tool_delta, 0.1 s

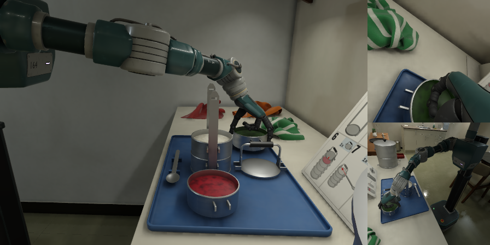R 214 275 746, -14 99 4, 97 14 -20, 65, tips 9 -7 123, 19 31 85, 3 115 124, -14 112 119, -18 33 81. Camera 325, 0 30 95, 100 1 0

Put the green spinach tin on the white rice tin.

R501494455500500500485t497522502i500500500m501483503r502486504l501500501
